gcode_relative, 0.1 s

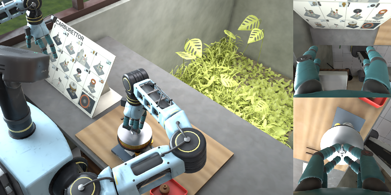R 417 -57 166, 0 0 -100, -93 -36 0, 5, tips 19 -10 131, 19 11 131, -19 12 131, -19 -11 131. L 371 432 274, 0 0 -100, 0 -100 0, 112, tips 19 66 131, 19 -66 131, -19 -66 131, -19 66 131. Base. Camera -143 -593 1054, 55 48 -69, 69 -73 4

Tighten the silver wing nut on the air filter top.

T1 G91 G1 X0.0 Y0.0 Z0.0 A0.0 B0.0 C0.0 S0.0
T1 M100 (thumb) 0.0 1.2 0.0
T1 M100 (index) 0.0 -1.3 0.0
T1 M100 (middle) 0.0 -1.0 0.0
T1 M100 (ring) 0.0 1.3 0.0
